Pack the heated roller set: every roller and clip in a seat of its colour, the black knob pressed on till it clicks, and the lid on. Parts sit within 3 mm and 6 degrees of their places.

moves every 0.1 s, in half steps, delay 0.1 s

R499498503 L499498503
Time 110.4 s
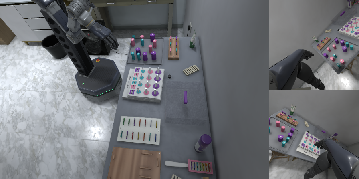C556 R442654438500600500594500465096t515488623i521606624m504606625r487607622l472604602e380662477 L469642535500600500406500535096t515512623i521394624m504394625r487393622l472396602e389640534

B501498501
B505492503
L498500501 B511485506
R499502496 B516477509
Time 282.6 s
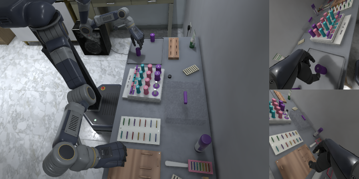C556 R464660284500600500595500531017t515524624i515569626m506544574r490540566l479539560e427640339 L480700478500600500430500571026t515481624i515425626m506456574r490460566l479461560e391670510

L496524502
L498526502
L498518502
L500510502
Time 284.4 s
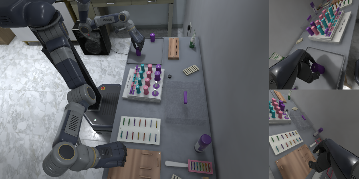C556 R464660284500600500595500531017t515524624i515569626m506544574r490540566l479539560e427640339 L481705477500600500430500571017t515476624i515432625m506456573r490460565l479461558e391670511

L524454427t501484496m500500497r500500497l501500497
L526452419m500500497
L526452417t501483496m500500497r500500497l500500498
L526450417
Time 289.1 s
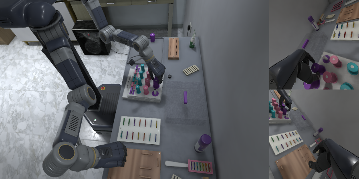C556 R464660284500600500595500531017t515524624i515569626m506544574r490540566l479539560e427640339 L507695395500600500430500571024t515480624i515428625m506455563r490458556l478458551e437661469

L499450536i500498500m500500506r500501506l500501504
L498454568m500500506r500501504l501502504
L500478592m500501505r500500503l500501504
L499502604m500500502r500500502l501501504
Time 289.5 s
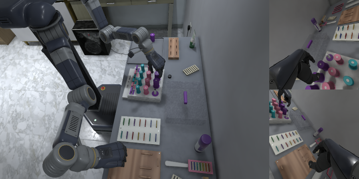C556 R464660284500600500595500531017t515524624i515569626m506544574r490540566l479539560e427640339 L508686403500600500430500571026t515481624i515425625m506456569r490460561l478460555e437663471

L499512610m500500502r500500502l500499503
L501512608m500500502r500500502l501500502
L499512606m500500502r500500502l500500501
L499512608r500500502
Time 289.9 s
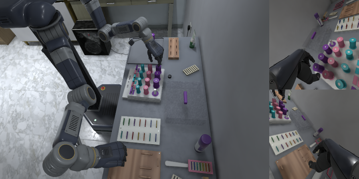C556 R464660284500600500595500531017t515524624i515569626m506544574r490540566l479539560e427640339 L508687426500600500430500571026t515481624i515425625m506456573r490460564l479461559e431668483

L499512608m500500501
L501512608
L501512608
L499512608
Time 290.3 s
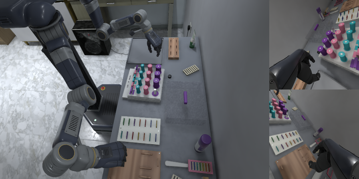C556 R464660284500600500595500531017t515524624i515569626m506544574r490540566l479539560e427640339 L508690450500600500430500571026t515481624i515425625m506457574r490460566l478461560e425671491

L499512608
L499512608e496500504
L499512606
L499514606
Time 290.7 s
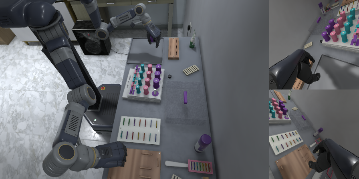C556 R464660284500600500595500531017t515524624i515569626m506544574r490540566l479539560e427640339 L508693473500600500430500571026t515481624i515425625m506457574r490460566l478461560e422672494

L501514608
L501512608
L501510606
L499512600
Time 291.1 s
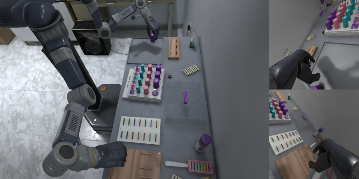C556 R464660284500600500595500531017t515524624i515569626m506544574r490540566l479539560e427640339 L509696497500600500430500571026t515481624i515425625m506457574r490460566l478461560e426672495

L498516574
L499518544
L499510520
L500502508
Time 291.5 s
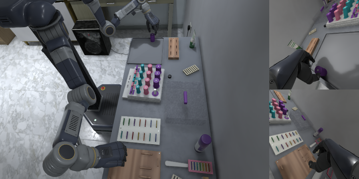C556 R464660284500600500595500531017t515524624i515569626m506544574r490540566l479539560e427640339 L509699513500600499430500571026t515481624i515425625m506457574r490460566l478461560e431670498

L498500502
hold
hold
hold
L498508502
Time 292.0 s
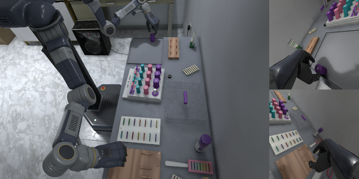C556 R464660284500600500595500531017t515524624i515569626m506544574r490540566l479539560e427640339 L509700514500600500430500571026t515481624i515425625m506457574r490460566l478461560e431670498

L498518502
L498526502
L498526502
L498518502
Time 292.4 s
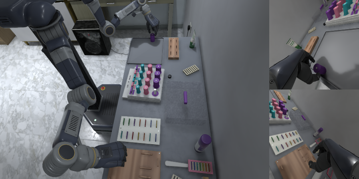C556 R464660284500600500595500531017t515524624i515569626m506544574r490540566l479539560e427640339 L509703514500600500430500571026t515481624i515425625m506457574r490460566l478461560e430671498

L498510502
hold
L498500502
hold
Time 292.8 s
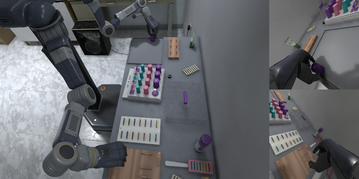C556 R464660284500600500595500531017t515524624i515569626m506544574r490540566l479539560e427640339 L509706514500600500430500571026t515481624i515425625m506457574r490460566l478461560e429671498

hold
Lt500495500i500505500
hold
Li500505500
Lt500496500i500505500
Li500505500
L498496500t501499500i501503500
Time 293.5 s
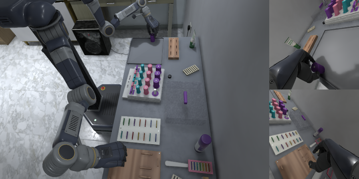C556 R464660284500600500595500531017t515524624i515569626m506544574r490540566l479539560e427640339 L509706514500600500430500571018t515477624i515430626m506457574r490460566l478461560e429671498

L498486488t501493499i502509498m500500498r500499499l501499499
L497476468t501486497i502515496m500500497r500500497l501500497
L496472440t501483495i502516495m500500497l501500497
L496470416t502481495i502517495m500500497r500500497l501500497
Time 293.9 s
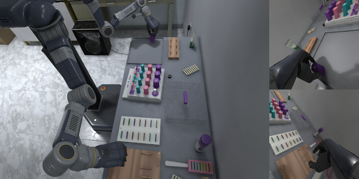C556 R464660284500600500595500531017t515524624i515569626m506544574r490540566l479539560e427640339 L509702509500600500430500571017t515476624i515432625m506457572r490460564l479461558e428671497

L496468404m500500497r500500497l501500497
L494470402m500500497
L494470402m500500497r500500497l500500498
L496470402
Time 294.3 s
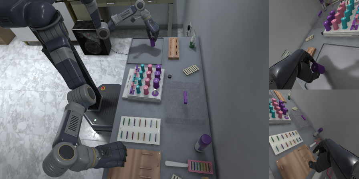C556 R464660284500600500595500531017t515524624i515569626m506544574r490540566l479539560e427640339 L508696487500600500430500571016t515476624i516432625m506457568r490460560l480461555e422672496

L496470402m500500497r500499497l500500498
L494468402
L494468402m500500497l500499498
L496468402e521494473
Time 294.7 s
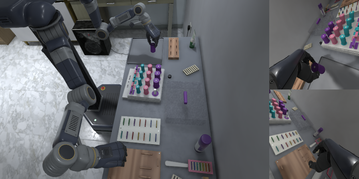C556 R464660284500600500595500531017t515524624i515569626m506544574r490540566l479539560e427640339 L507689465500600500430500571016t515476624i516432625m506457565r491459558l479461553e423672494

L496470402m500499498r499499499e523492467
L494468402498500500500
L494468404m500499499r499499499l500499499
L494470404
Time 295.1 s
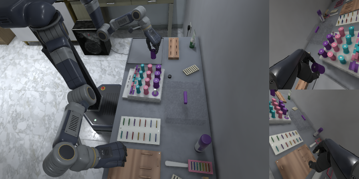C556 R464660284500600500595500531017t515524624i515569626m506544574r490540566l479539560e427640339 L507683442500600500430500571017t515476624i516432625m506456563r490459557l479460552e428670488

L494468402
L496468402r500498499l500499500
L496468402
L494468402
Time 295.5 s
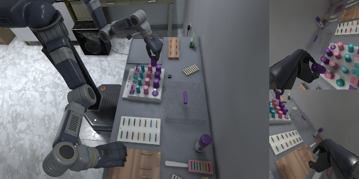C556 R464660284500600500595500531017t515524624i515569626m506544574r490540566l479539560e427640339 L506676420500600500430500571017t515476624i516432625m506455563r490457556l478458551e434666478

L494468402
L494470402
L494478402
L494494406
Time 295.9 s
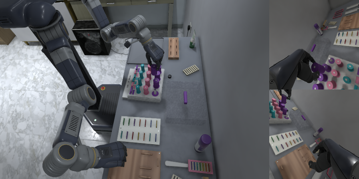C556 R464660284500600500595500531017t515524624i515569626m506544574r490540566l479539560e427640339 L505670398500600500430500571017t515476624i516432625m506455563r490457556l478458551e441658467

L496530424
L497562448
L497566476
L498548496e488508502
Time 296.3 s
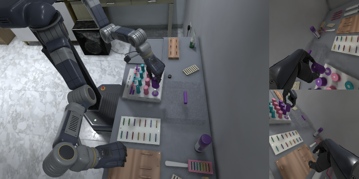C556 R464660284500600500595500531017t515524624i515569626m506544574r490540566l479539560e427640339 L505678382500600500430499571017t515476624i516432625m506455563r490457556l478458551e442653459

L498526504
L498510504
hold
hold
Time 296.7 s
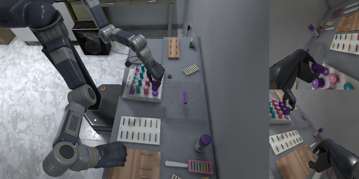C556 R464660284500600500595500531017t515524624i515569626m506544574r490540566l479539560e427640339 L505683382500600500430500571017t515476624i516432625m506455563r490457556l478458551e440654460

hold
L498500504
L498504504
L498508504
L498514504
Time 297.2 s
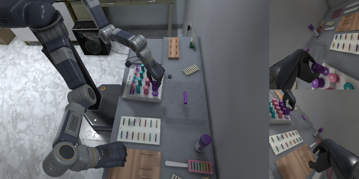C556 R464660284500600500595500531017t515524624i515569626m506544574r490540566l479539560e427640339 L505684382500600500430500571017t515476624i516432625m506455563r490457556l478458551e440654460

L498526504
L498538502
L498542502
L500536502t504482496i502516496
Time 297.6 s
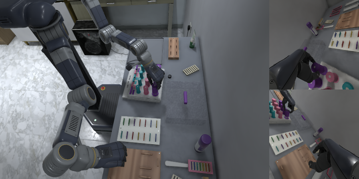C556 R464660284500600500595500531017t515524624i515569626m506544574r490540566l479539560e427640339 L505691382500600500430500571017t515476624i516432625m506455563r490457556l478458551e440655461

L498522502
L498510502
hold
Lt501483495i502517495
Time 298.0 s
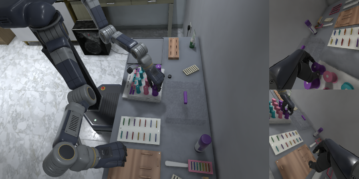C556 R464660284500600500595500531017t515524624i515569626m506544574r490540566l479539560e427640339 L505696382500600500430500571017t517475624i515432625m506455563r490457556l478458551e439656462

L498498502
hold
Lt501487497i502513497
Lt500496499i500504499
Lt500501500i500499500
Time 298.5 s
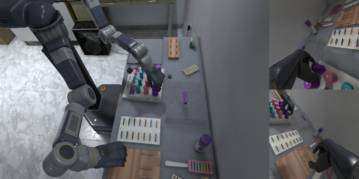C556 R464660284500600500595500531017t515524624i515569626m506544574r490540566l479539560e427640339 L505696382500600500430500571017t517475624i515432625m506455563r490457556l478458551e439656462

Lt500502500i500498500
Lt500503500i500497500
Lt500503500i500496500
L498494502i500497500
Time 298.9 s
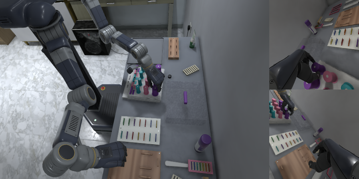C556 R464660284500600500595500531017t515524624i515569626m506544574r490540566l479539560e427640339 L505696382500600500430500571021t516478624i515428625m506455563r490457556l478458551e439656462

L498478502m500501505r500501502l500500502
L500460506500502500500t499501500m500501506r500502506l501502505
L509446520502508498500m500500507r500502504l501503505
L523444537502516498500m500500506r500502507l501502505
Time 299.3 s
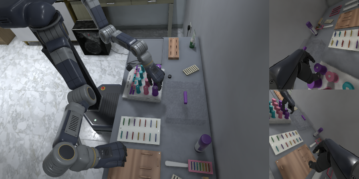C556 R464660284500600500595500531017t515524624i515569626m506544574r490540566l479539560e427640339 L505690383500600500431500572024t516480624i515426626m506456568r490458559l478459554e440656462

L535472553502526498500m500500505l500500503
L542506565504532496500r500501505l500500502
L546522569502532496500m500500502r500500502l500500502
L544526569502532496500
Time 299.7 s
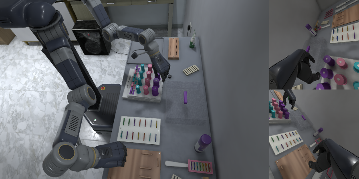C556 R464660284500600500595500531017t515524624i515569626m506544574r490540566l479539560e427640339 L514686395503600502446500584024t516480624i515426626m506456573r490460565l478460558e444656466

L544526569502534494500
L544528569502534494500
L544536569502532494500
L540550565502530494500
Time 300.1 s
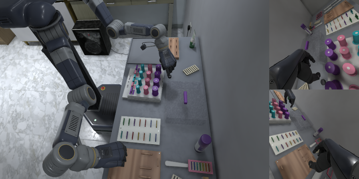C556 R464660284500600500595500531017t515524624i515569626m506544574r490540566l479539560e427640339 L524693410507600502469500595024t516480624i515426626m506456574r490460566l478461559e450656472

L531566551500524496500
L521574535500516496500
L510562518500508498500
L502542508
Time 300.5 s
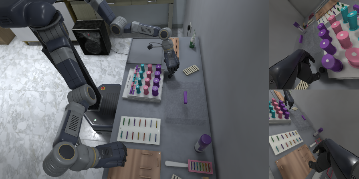C556 R464660284500600500595500531017t515524624i515569626m506544574r490540566l479539560e427640339 L531708419510600501485500599024t516480624i515426626m506456574r490460566l478461559e455654477

L498520502
L498506502
hold
hold
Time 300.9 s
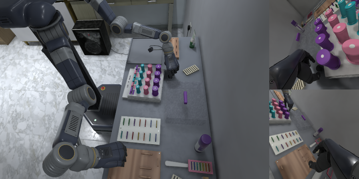C556 R464660284500600500595500531017t515524624i515569626m506544574r490540566l479539560e427640339 L531712419510600501485500599024t516480624i515426626m506456574r490460566l478461559e456654477

hold
L496500502t499499500i500502500
L494506502t500493499i501508499m500500499r500500499l501500499
L494508502t500498500i500502500m500500501r500500501l501500500
L496508504t501492499i501508499m500500499r500500499l501500499
L496510504t499500500i500501500m500500501r500500501l500500501
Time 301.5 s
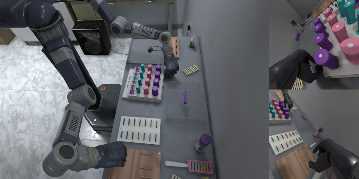C556 R464660284500600500595500531017t515524624i515569626m506544574r490540566l479539560e427640339 L531713419510599501485500599018t515476624i516431625m506457574r490460565l479461559e455654477

L498510502t500493499i500508498m500500498r500500499l500500499
L498510502t499503501i499497501m500500501r500500501l500500501
L498508502i499496501
L498508502t500504501
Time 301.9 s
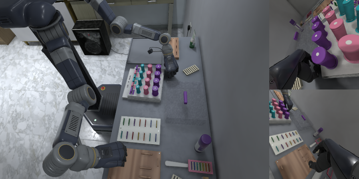C556 R464660284500600500595500531017t515524624i515569626m506544574r490540566l479539560e427640339 L530716420510599501485500599012t515472624i516435624m507457573r490460565l479461559e456654477

L498506502
L498506502
L498506502
L498498502
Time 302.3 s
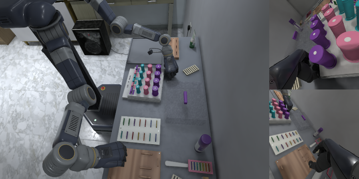C556 R464660284500600500595500531017t515524624i515569626m506544574r490540566l479539560e427640339 L530718420510599501485500599018t515477625i515430626m507457574r490460566l479461560e456654477

hold
hold
hold
hold
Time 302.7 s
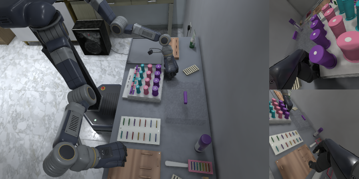C556 R464660284500600500595500531017t515524624i515569626m506544574r490540566l479539560e427640339 L531718420510599501485500599018t515477625i515430626m507457574r490460566l479461560e456654477

hold
Lt500494500i500505500
Li500506500
Lt500494500i500507500
Lt500495500i501507500
Lt500498500
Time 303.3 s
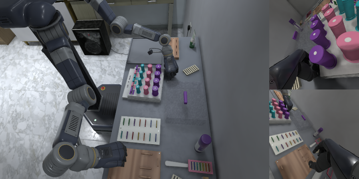C556 R464660284500600500595500531017t515524624i515569626m506544574r490540566l479539560e427640339 L530717419510599501485500599011t515471625i515434626m507457574r490460566l479461560e456654477

Lt500496499i501506498m500500499r500500499
Lt500491497i501510496m500500497r500500497l500500498
Lt501491497i501508497
L498496502t501494498i501504499m500500497r500500497l501500497
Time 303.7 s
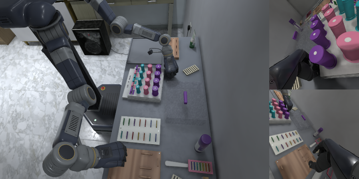C556 R464660284500600500595500531017t515524624i515569626m506544574r490540566l479539560e427640339 L530718420510599501485500599009t515471625i515437625m507456573r490460565l479461559e456654477

L498476502m500500497r500500497
L496452502m500500497r500500497l501500498
L490424502500502500500t500495499i500505499m500500497r500499498l500500498
L482406500502504500500
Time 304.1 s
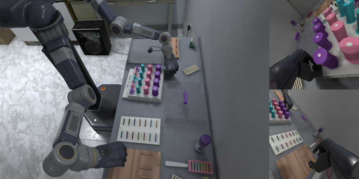C556 R464660284500600500595500531017t515524624i515569626m506544574r490540566l479539560e427640339 L530712420510599501485500599009t516470624i516436626m507456570r490460562l479461556e455655477

L466402497500506500500i500506498m500500498r500499499l500499499
L446410497500508500500t501493499i501507498r500499498l500499499
L424428494500510500500t501492498i501508498m500499498l500499498
L410446492500512502500t501490498i501508498m500500497r500499498
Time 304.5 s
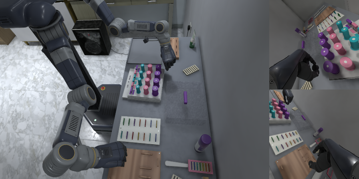C556 R464660284500600500595500531017t515524624i515569626m506544574r490540566l479539560e427640339 L523692419511599501489500599009t515471624i515437625m507456567r490459560l479460554e451658478

L398470489500516502500t501490497i502510497m500500497r500499498l500499498
L392486489500516500500t501489497i502511497m500499497r499499498l500499498
L392496489500516502500r499499498
L392502489500516502500
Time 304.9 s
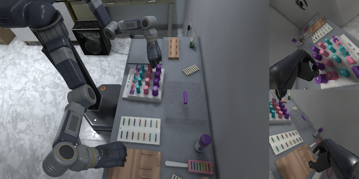C556 R464660284500600500595500531017t515524624i515569626m506544574r490540566l479539560e427640339 L502684416511599500499500600009t516470624i516437625m507456564r490458558l478459552e441664481

L392506489500516502500r500499499
L394512489500516500500
L400530489500516500500
L410550492500514502500t501491497i501509497
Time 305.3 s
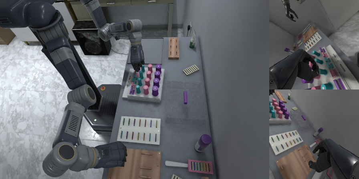C556 R464660284500600500595500531017t515524624i515569626m506544574r490540566l479539560e427640339 L479686413511599499512500599009t516470624i516437625m507455563r490457556l478458551e429669486

L434572494500510502500t500495499i500506499
L458584497500506500500t500496499i500505499m500501502r500501501l501501501
L480574501m500501503r500501502l501501502
L494552502
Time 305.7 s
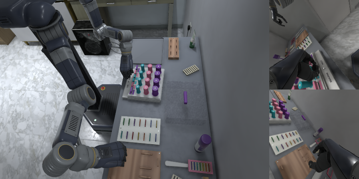C556 R464660284500600500595500531017t515524624i515569626m506544574r490540566l479539560e427640339 L464700412510599498519500598010t516470624i515436626m507455563r490457556l478458551e420672493

L498526500r500500502
L498508502
hold
hold
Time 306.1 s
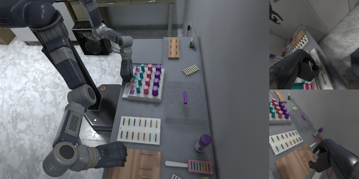C556 R464660284500600500595500531017t515524624i515569626m506544574r490540566l479539560e427640339 L463708412510599498520500598009t516470624i515436626m507456565r490458559l479459553e418673495

hold
L498500502
L496502502
L496502502
L498502502
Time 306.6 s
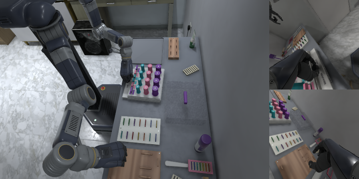C556 R464660284500600500595500531017t515524624i515569626m506544574r490540566l479539560e427640339 L463708412510599498519500598009t516470624i515436626m507456566r490458559l479459553e418673495

L498502502
L498502502
L498502502
L498502502
